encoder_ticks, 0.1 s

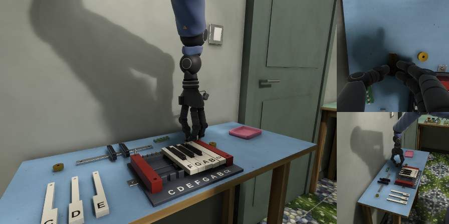R joints 113 27 112 113 51 7 32, 315 -809 830, -2 0 -100, -15 99 0, 16, tips 0 -20 177, 15 19 178, -15 18 178. Torso joints 666. Base. Camera 608 -241 1047, -33 -92 -20, -94 34 -1
3336,2360,3325,3338,2625,2130,2413,16,0,-20,177,15,19,178,-15,18,178,666,0,0,2048

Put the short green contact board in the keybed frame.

3349,2352,3308,3344,2632,2142,2410,15,0,-20,177,15,18,178,-15,18,178,666,0,0,2048
